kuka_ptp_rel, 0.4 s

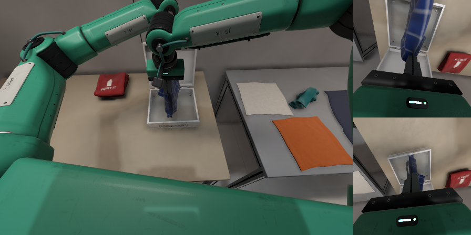R joints 114 5 -105 101 -78 73 -98, 500 97 1111, 16 3 -99, -17 99 0, 2. L joints 87 28 -76 87 -100 100 -113, 669 125 1110, 12 2 -99, -17 98 0, 2. Torso joints 693. Base. Head 8 55. Camera 128 11 1473, 56 8 -82, 14 -99 0

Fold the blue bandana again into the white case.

R: PTP_REL {A1 -1.16, A2 -5.73, A3 -0.27, A4 -7.43, A5 0.67, A6 -0.03, A7 -1.97}
R: GRIP(0.0)
L: PTP_REL {A1 -0.52, A2 4.17, A3 0.10, A4 -0.75, A5 -0.45, A6 -1.14, A7 -4.46}
L: GRIP(1.2)
